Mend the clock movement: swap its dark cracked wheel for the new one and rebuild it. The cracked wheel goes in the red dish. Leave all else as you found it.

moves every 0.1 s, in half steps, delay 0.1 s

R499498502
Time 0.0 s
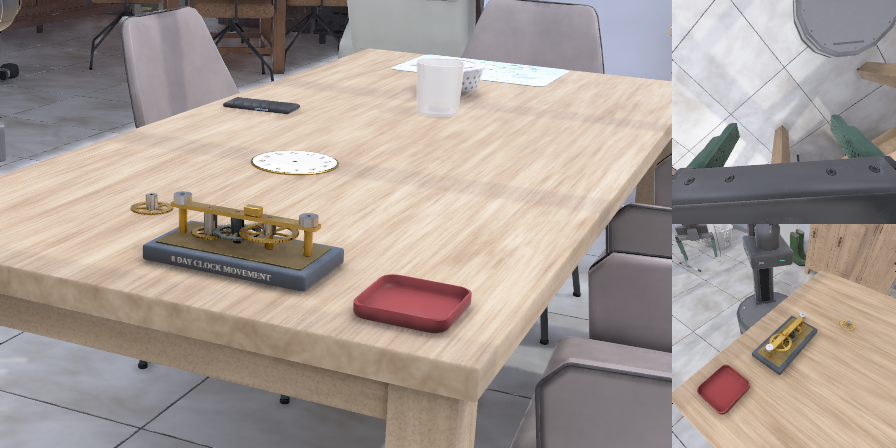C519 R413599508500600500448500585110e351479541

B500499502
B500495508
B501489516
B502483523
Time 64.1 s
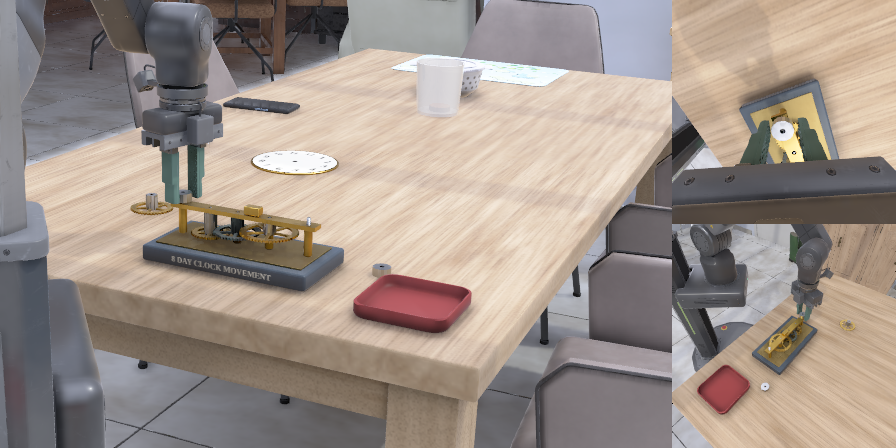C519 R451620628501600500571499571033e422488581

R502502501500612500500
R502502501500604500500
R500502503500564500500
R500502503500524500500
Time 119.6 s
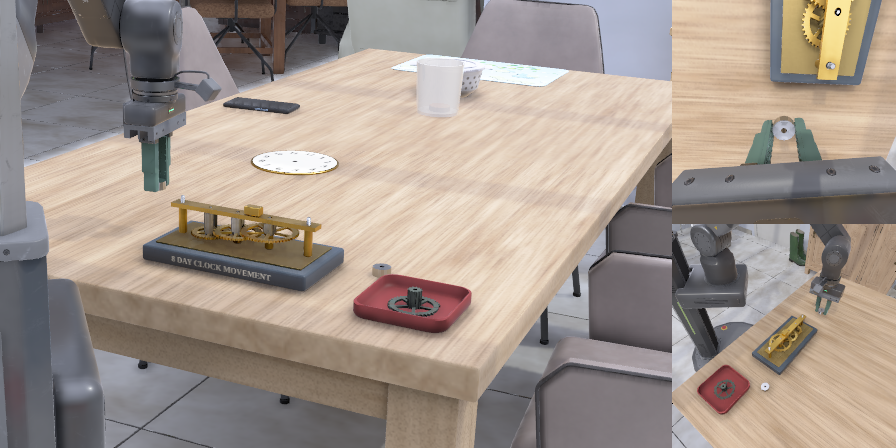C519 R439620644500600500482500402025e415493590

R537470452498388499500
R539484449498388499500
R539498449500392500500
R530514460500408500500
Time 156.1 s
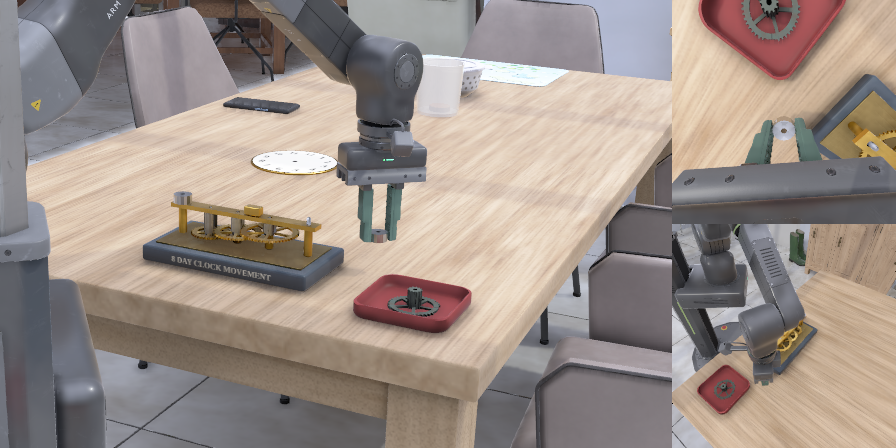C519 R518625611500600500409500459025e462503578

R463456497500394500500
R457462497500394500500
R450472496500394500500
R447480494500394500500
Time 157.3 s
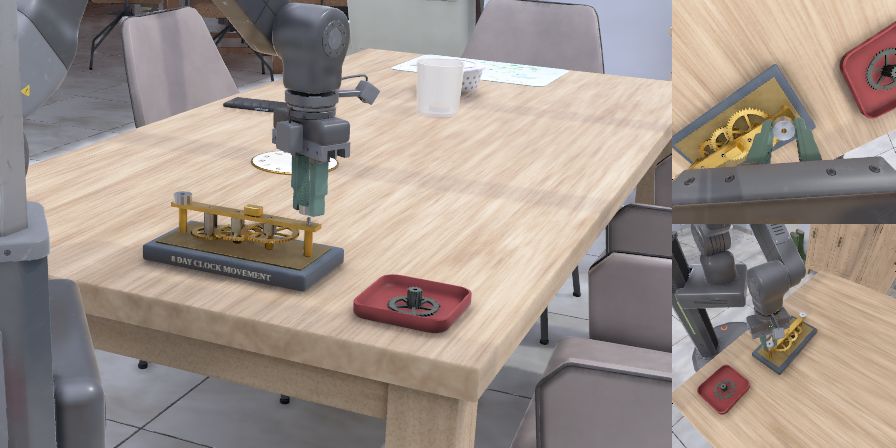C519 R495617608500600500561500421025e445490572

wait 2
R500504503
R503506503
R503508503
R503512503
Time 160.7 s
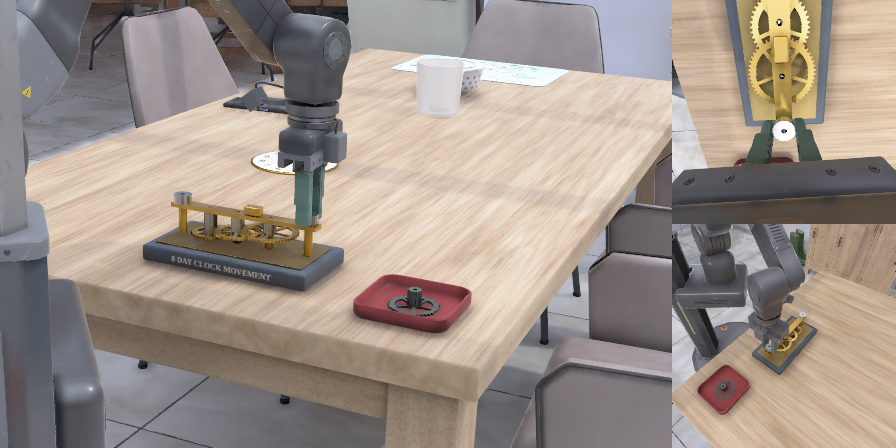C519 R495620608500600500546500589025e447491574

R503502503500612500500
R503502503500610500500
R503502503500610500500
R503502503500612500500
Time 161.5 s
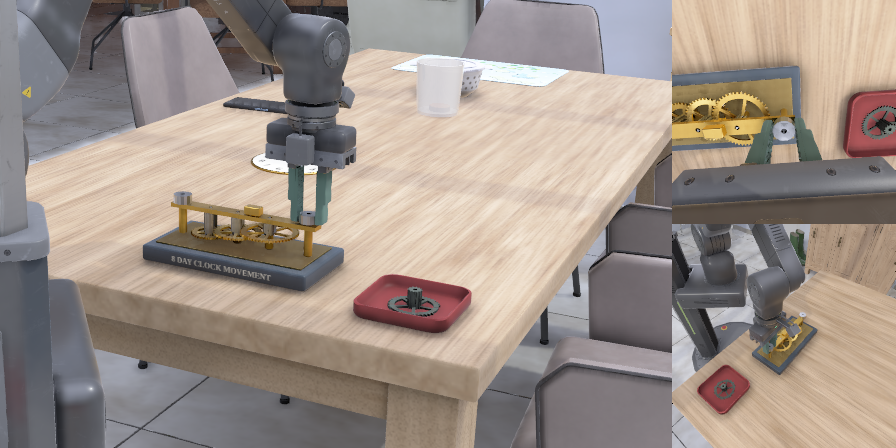C519 R495620608500600500591500459025e447491574

hold
hold
hold
hold
R502502501500454500500
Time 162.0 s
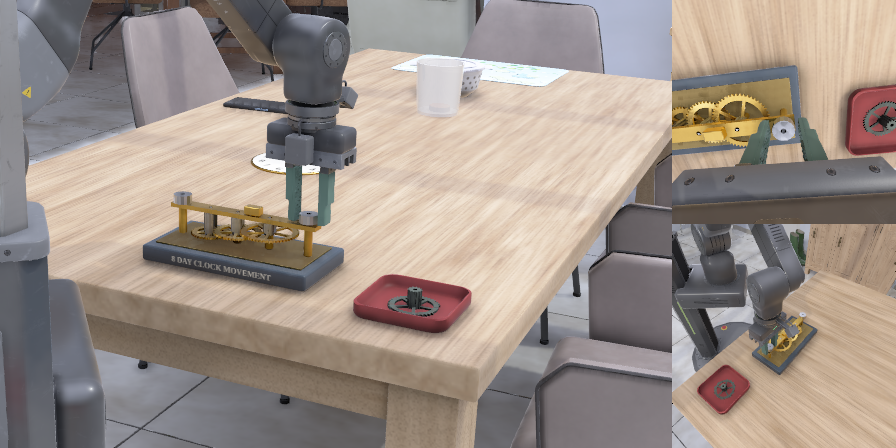C519 R495620608500600500590500457033e447491574

R502502501500408500500
R500502503500390500500
R500502503499390502500
R500502503499390502500
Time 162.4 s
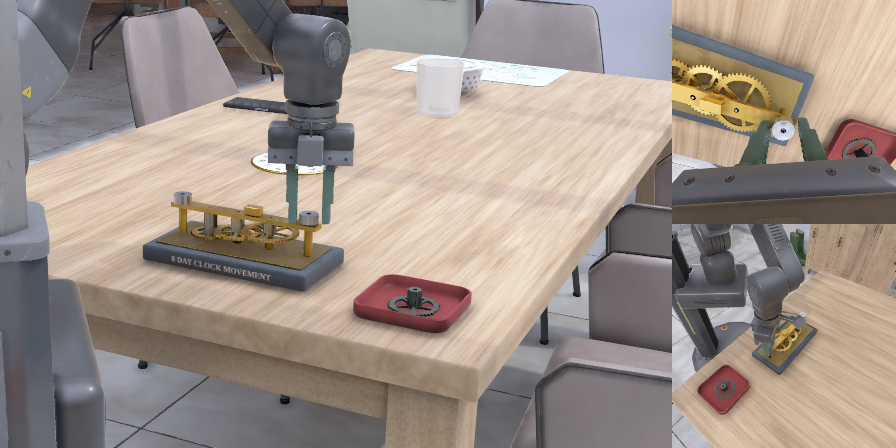C519 R495620608500600501600499510033e447491574

R503502503500388500500
R503502503500388500500
R502502501500390500500
R500502503500390500500
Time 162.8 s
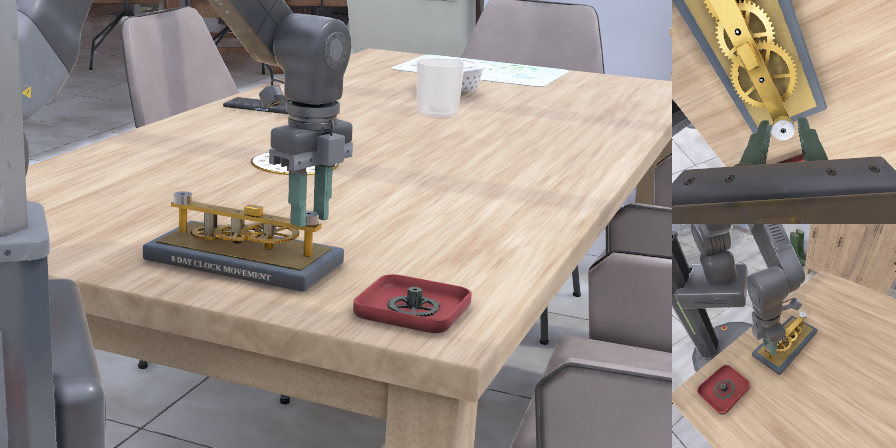C519 R496620608500600500560500580033e447491574

R500502503500388500500
R500502503500388500500
R502502501500390500500
R502502501500390500500
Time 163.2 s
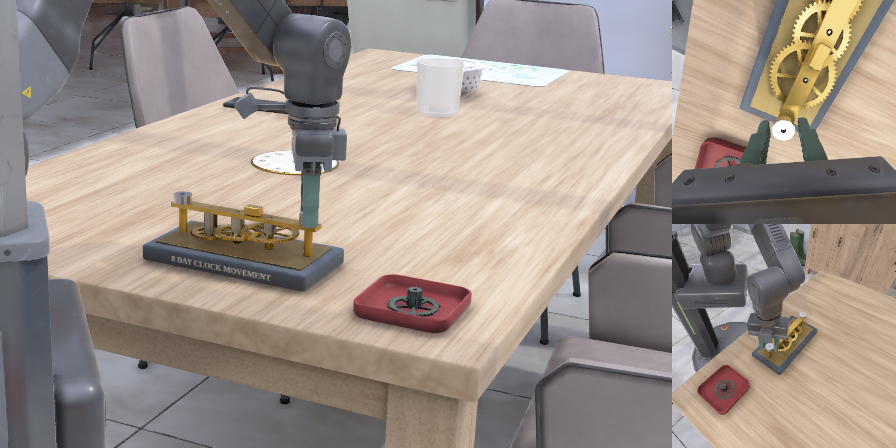C519 R495620608500600500481500598033e447491574

R502502501500390500500
R500500503500390500500
R500500503498388499500
R502502501498388499500
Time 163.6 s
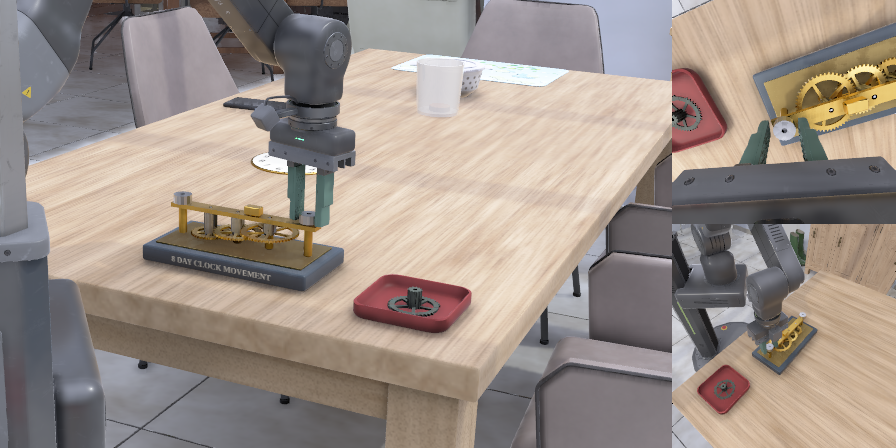C519 R495620608500600501415499553033e447491574

R502502501500390500500
R502502501499390502500
R500502503500388500500
R500502503500388500500
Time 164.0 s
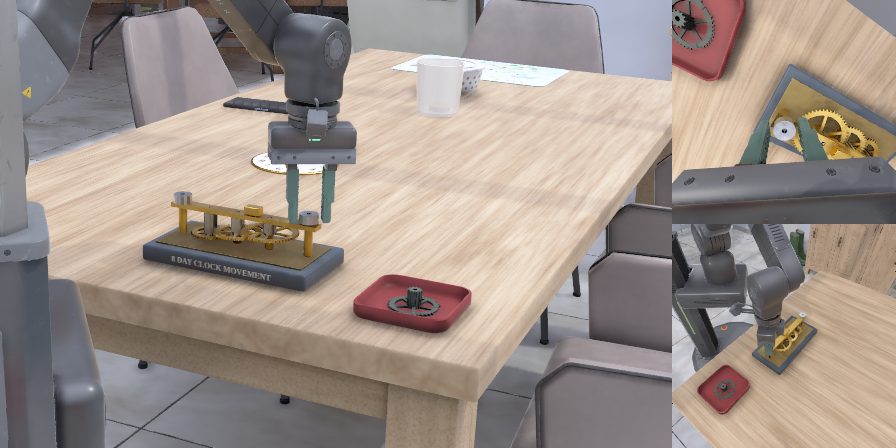C519 R495620608500600500404500473033e447491574

R502502501500390500500
R503502503500390500500
R502502504500390500500
R500502503500388500500
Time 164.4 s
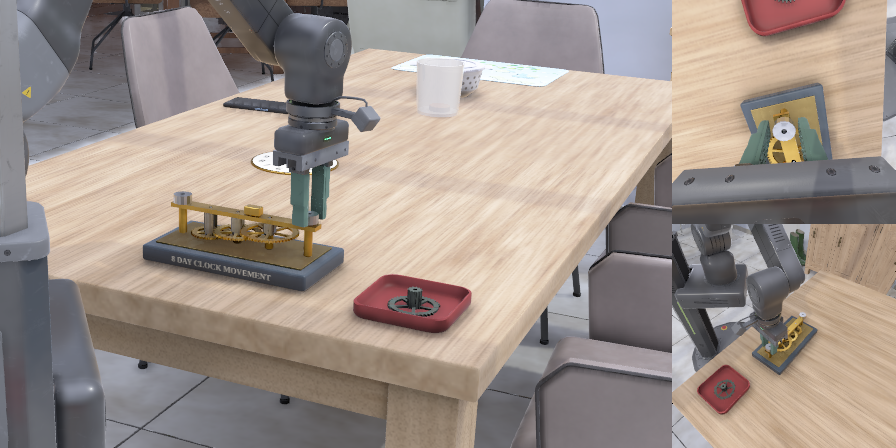C519 R496620608500600500455500411033e447491574

R500502503500388500500
R502502501500390500500
R502500501500398500500
R502502501500436500500
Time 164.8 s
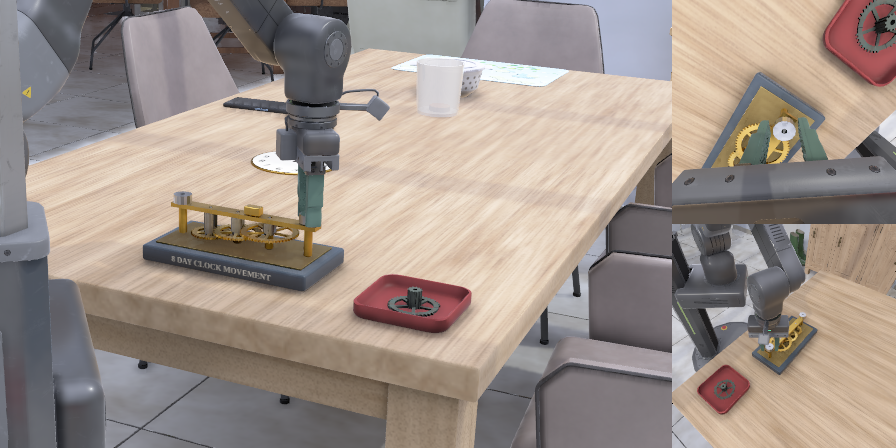C519 R495620608500600500536500407033e447491574

R500502503500476500500
hold
R502502501500500500487
R502502501
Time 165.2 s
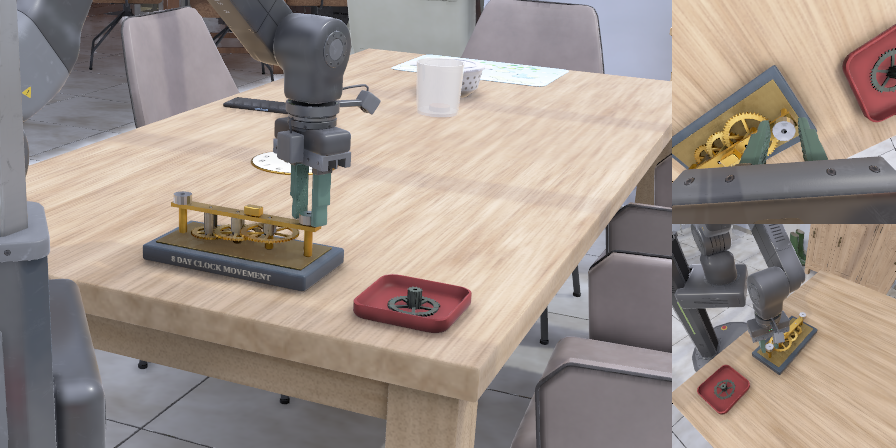C519 R495620608500600500561500421033e447491574

hold
hold
R502502501500508500500
R502502501500546500494
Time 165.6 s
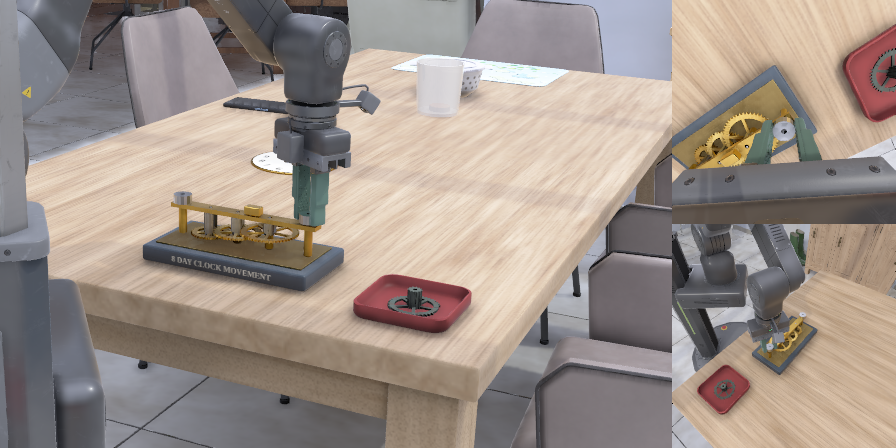C519 R495620608500600500561500421025e447491574

R502502501500588500500
R502502501500608500500
R500502503500610500500
R500502503500610500500
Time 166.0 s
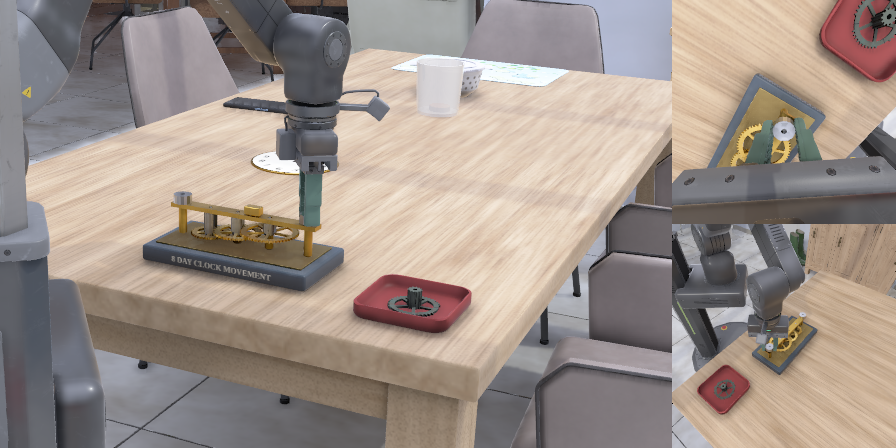C519 R495620608500600500511500401025e447491574

R500502503500610500500
R500502503500612500500
R500502503500612500500
R502502504500610500500
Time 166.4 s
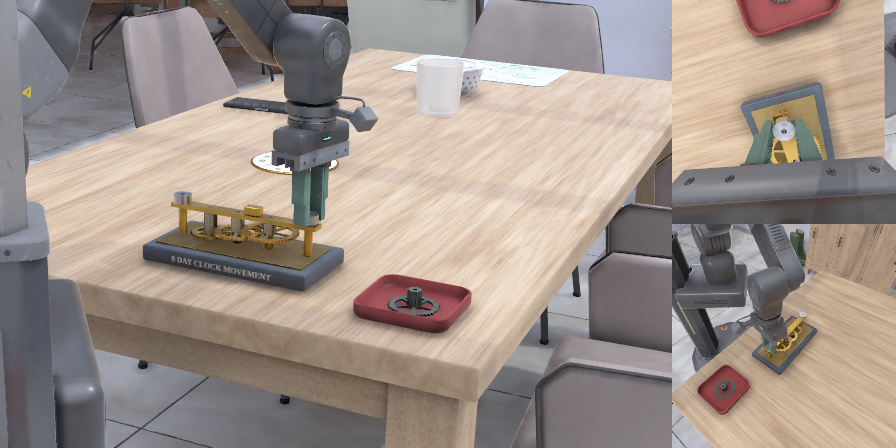C519 R495620608500600500435500424025e447491574

R502502504500610500500
R502502504500612500500
R502502504500612500500
R502502504500610500500
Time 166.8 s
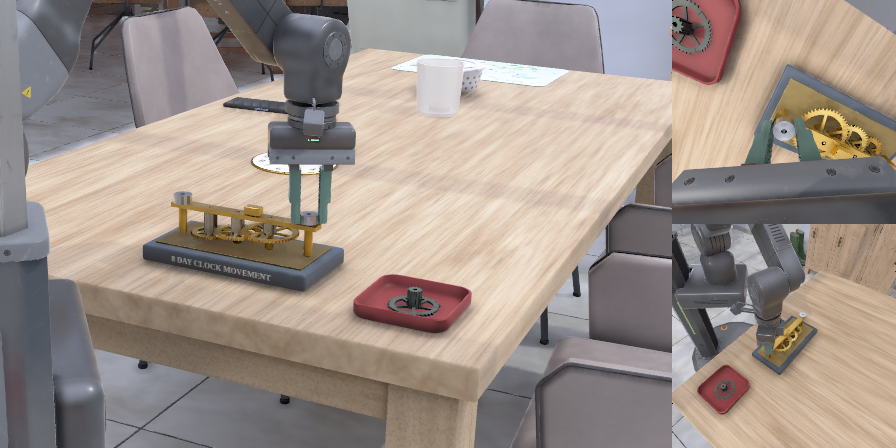C519 R495620608500600500400500497025e447491574

R502502504500610500500
R502502504500612500500
R503502503500612500500
R503502503500610500500
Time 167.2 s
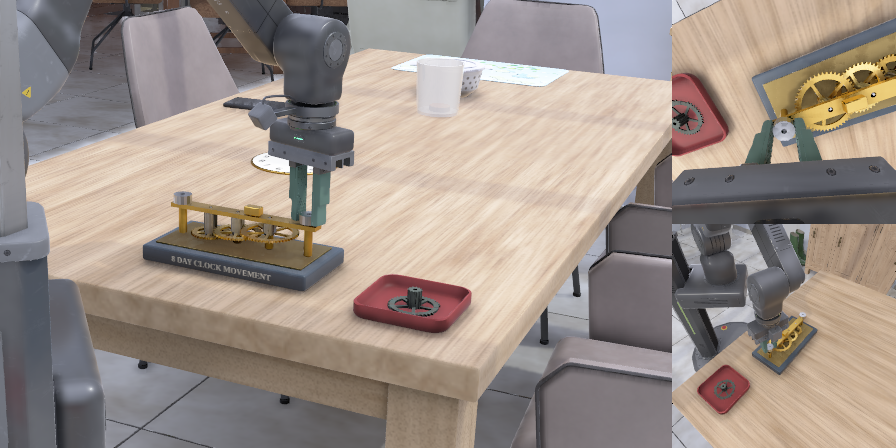C519 R495620608500600500431500572025e447491574

R503502503500610500500
R503502503500612500500
R503502503500612500500
R503502503500610500500
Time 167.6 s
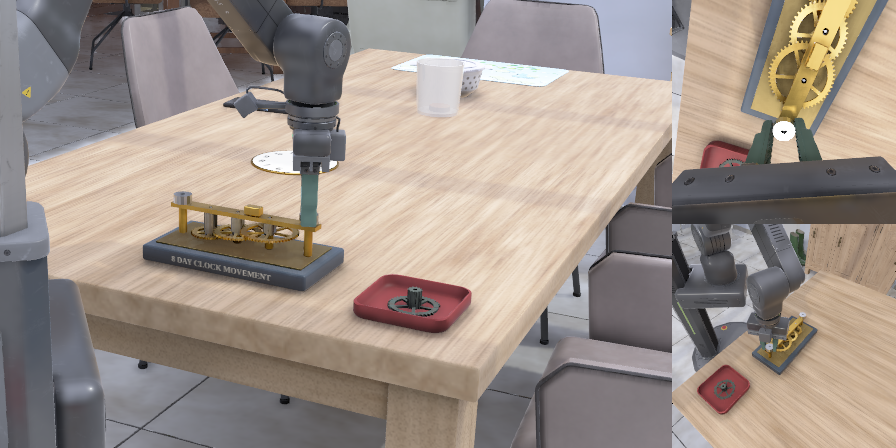C519 R495620608500600500506500600025e447491574

R503502503500610500500
R503502503498612499500
R503502503498612499500
R503502503500610500500
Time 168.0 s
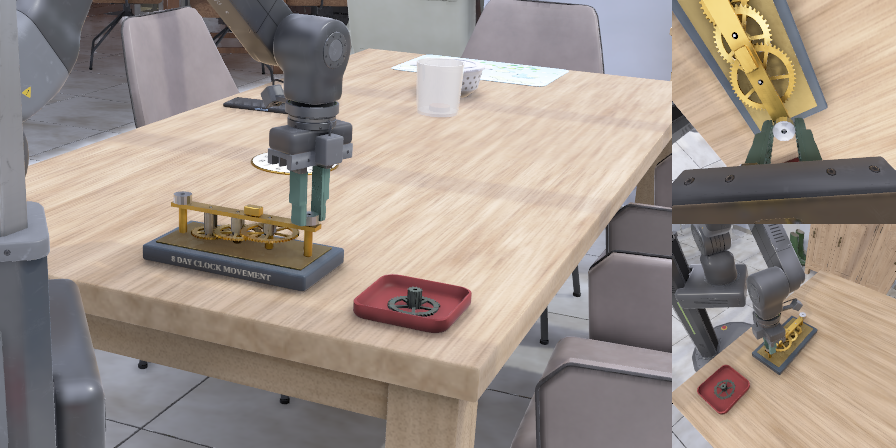C519 R495620608500600500578500563025e447491574

R503502503500610500500
R502502501500612500500
R502502501500604500510
R502502501500566500508
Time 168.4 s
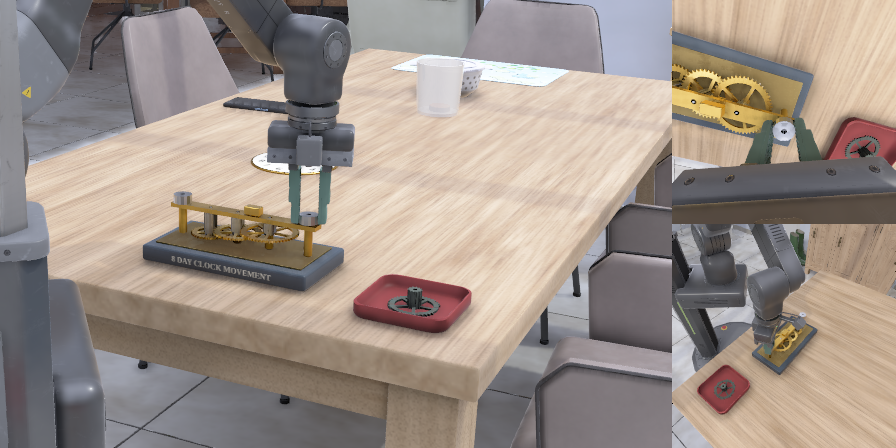C519 R495620608500600500599500485025e447491574

hold
hold
hold
hold
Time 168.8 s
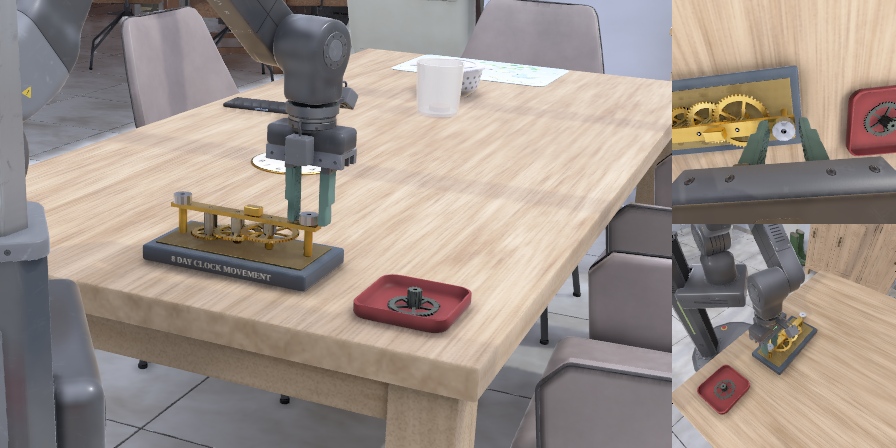C519 R495620608500600500590500457035e447491574

hold
hold
hold
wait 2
R502502501500454500500
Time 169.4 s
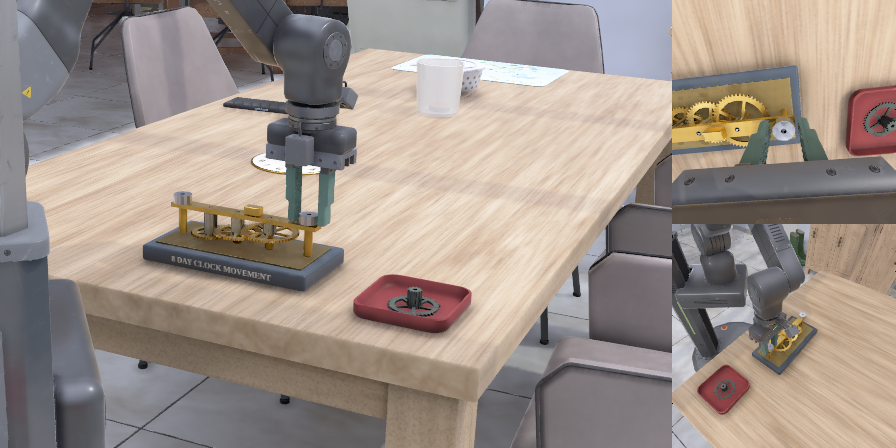C519 R495620608500600500590500457033e447491574

R502502501500408500500
R502502501498392499500
R500502503498390499500
R500502503500388500500
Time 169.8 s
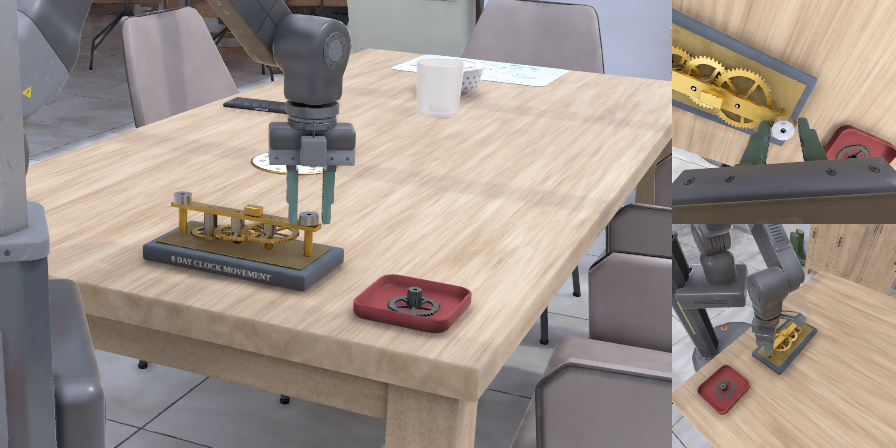C519 R495620608501600500598499520033e447491574

R502502501499388502500
R502502501499390502500
R500502503500390500500
R502502504500390500500
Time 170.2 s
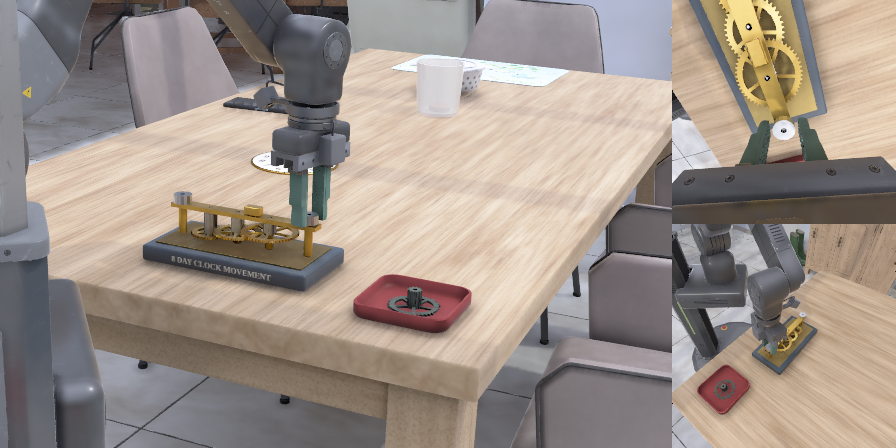C519 R495620608500600500551500586033e447491574

R500500503500388500500
R502502501500388500500
R502502501500390500500
R502502501499390502500
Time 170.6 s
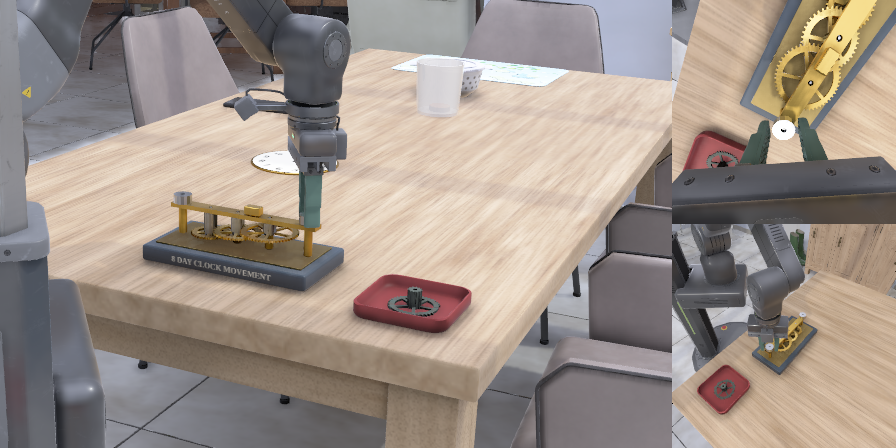C519 R495620608500600501471500596033e447491574

R500502503499390502500
R500502503500390500500
R500502503500388500500
R502502501500388500500
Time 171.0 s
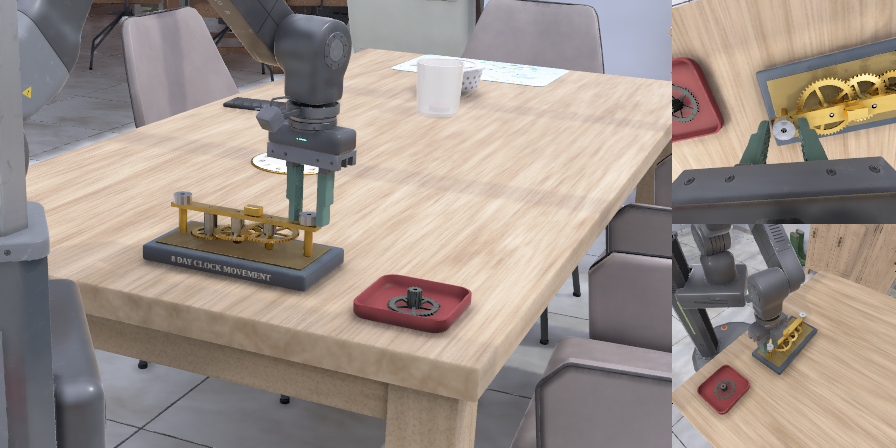C519 R495620608500600500410500544033e447491574

R503502503500390500500
R502502501500390500500
R500502503500388500500
R500502503500388500500
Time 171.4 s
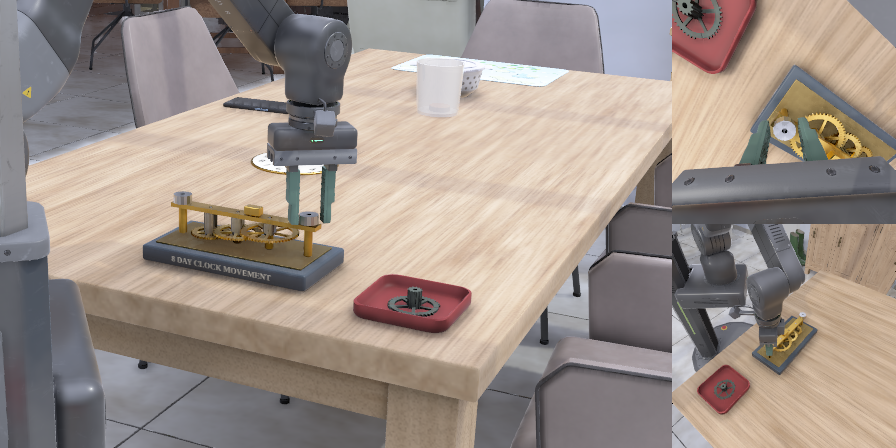C519 R495620608500600500407500463033e447491574

R502502501500390500500
R502502501500390500500
R502502501500390500500
R500502503500388500500
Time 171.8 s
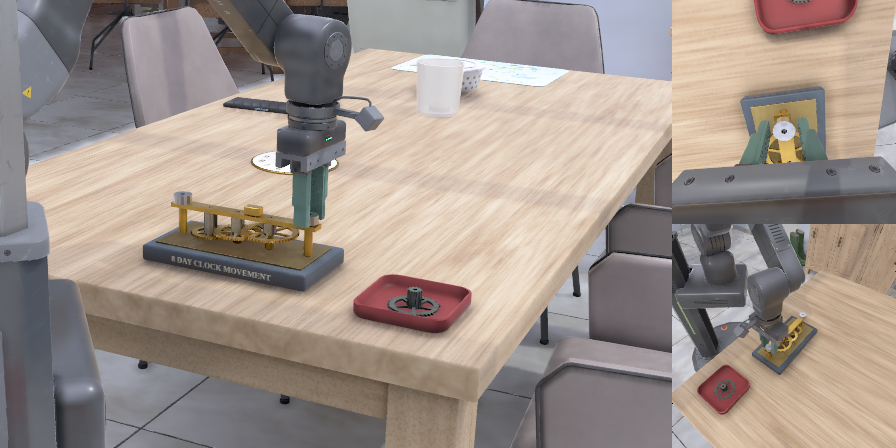C519 R495620608500600500465500406033e447491574

R500502503500388500500
R502500504500390500500
R502500501500398500500
R502502501500434500500
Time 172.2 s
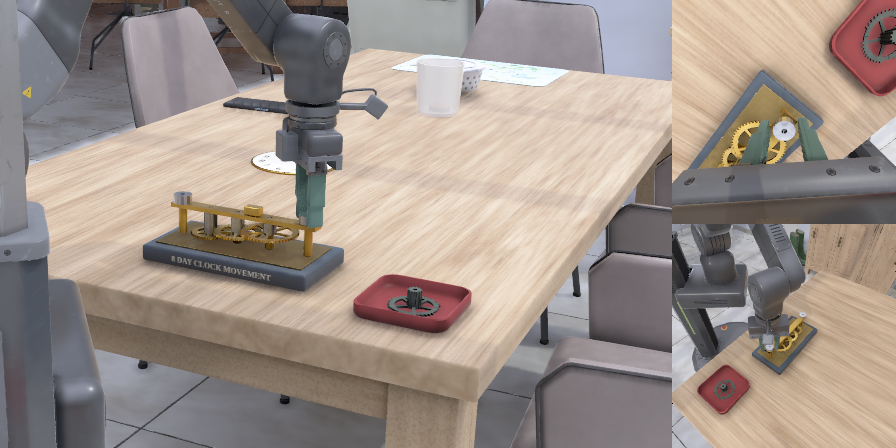C519 R495620608500600500545500411033e447491574

hold
hold
R500502503500500500487
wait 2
R502502501
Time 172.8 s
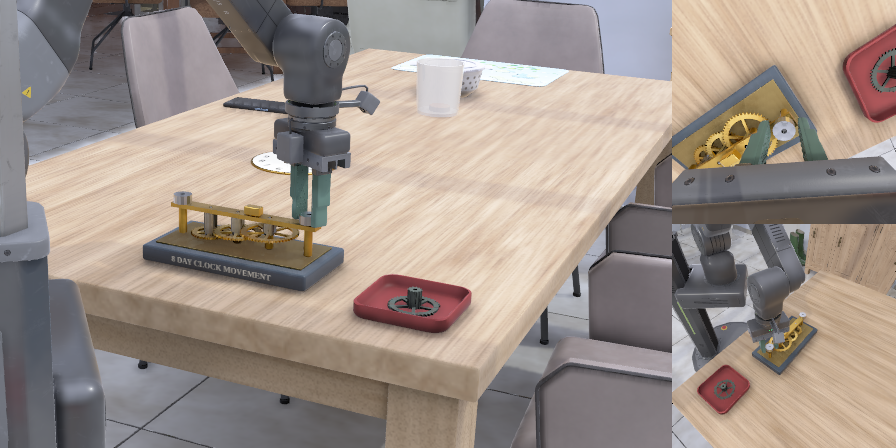C519 R495620608500600500562500421033e447491574

hold
hold
R502502501500508500500
R502502501500546500494
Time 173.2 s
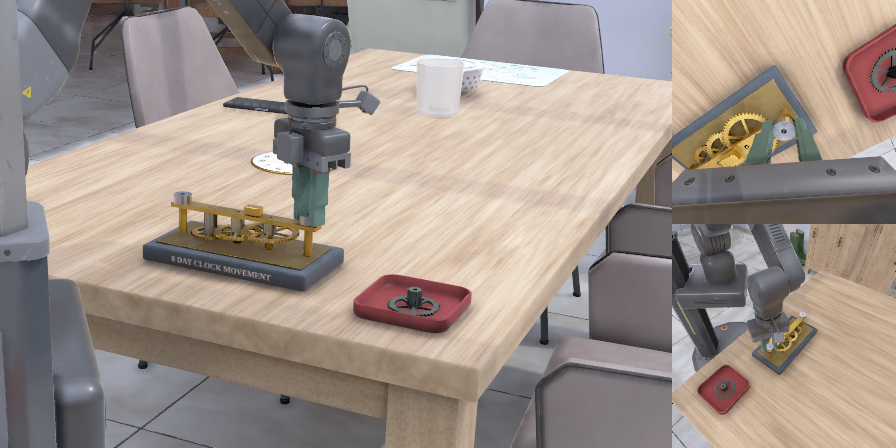C519 R495620608500600500561500421025e447491574

R502502501500588500500
R502502501500608500500
R502502501500610500500
R500502503500610500500
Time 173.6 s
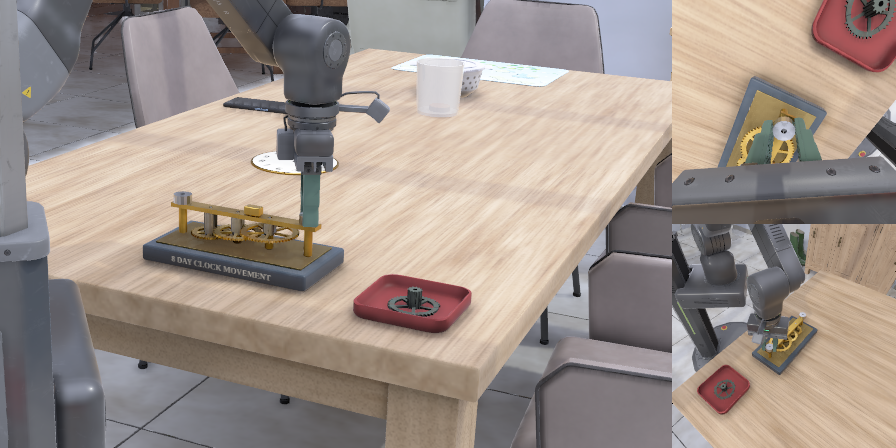C519 R495620608500600500501500400025e447491574

R500502503500612500500
R500502503500612500500
R502502504500610500500
R502502504500610500500
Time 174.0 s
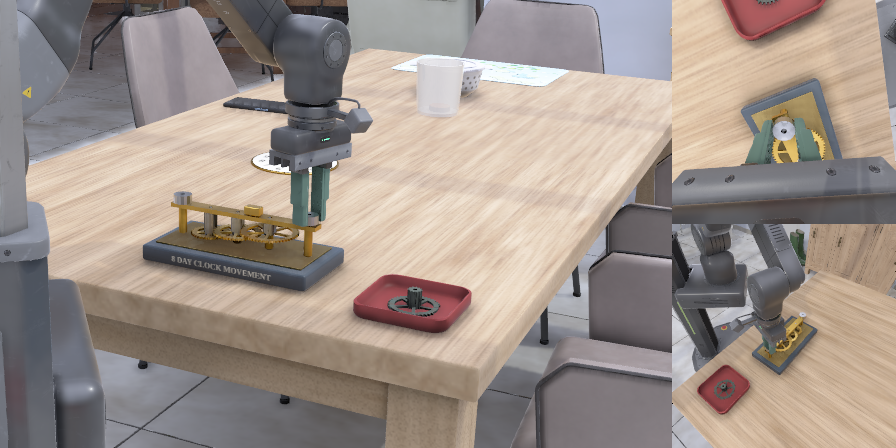C519 R495620608500600500427500432025e447491574

R502502504500612500500
R502502504500612500500
R502502504500610500500
R502502504500610500500
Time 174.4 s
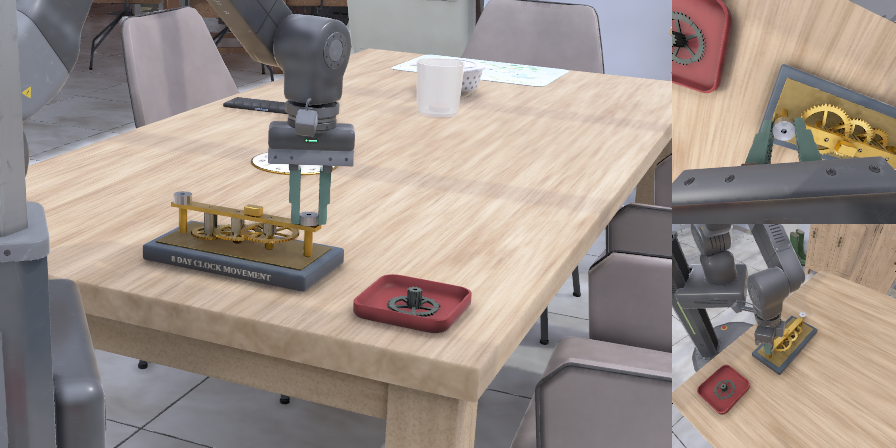C519 R495620608500600500400500508025e447491574

R502502504500612500500
R503502503500612500500
R503502503500610500500
R503502503500610500500
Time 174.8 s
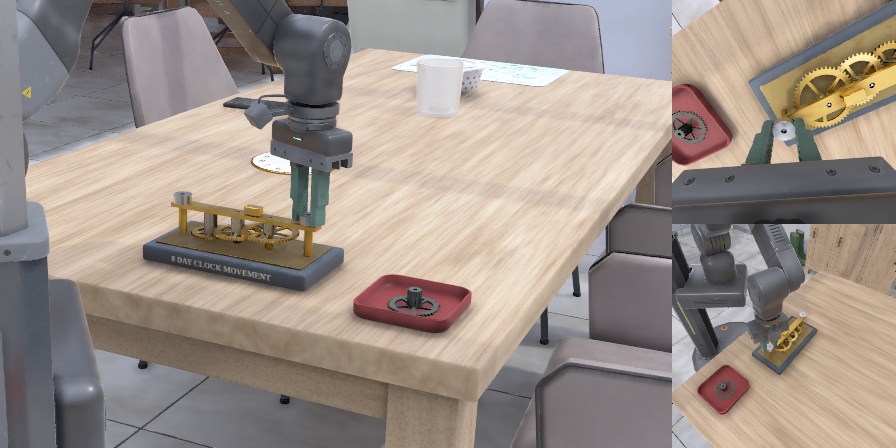C519 R495621608500600500438500579025e447491574

R503502503500612500500
R503502503500612500500
R503502503498610499500
R503502503498610499500
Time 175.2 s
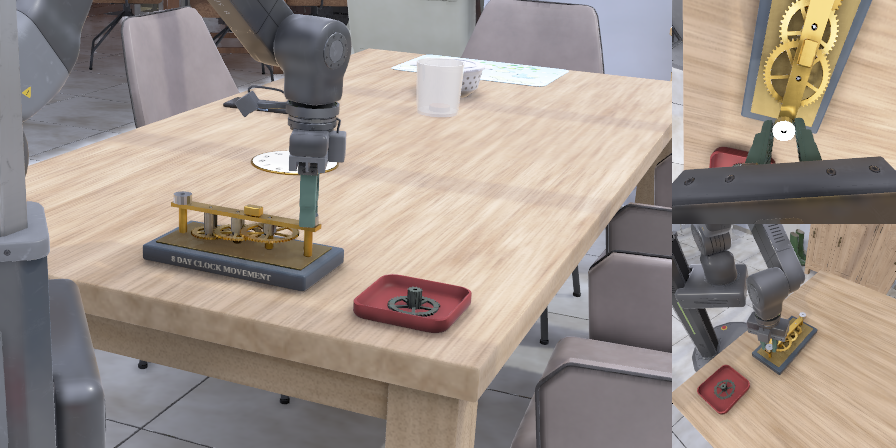C519 R495621608499600500517500599025e447491574

R503502503500612500500
R503502503500612500500
R503502503498610499500
R503502503498610499500
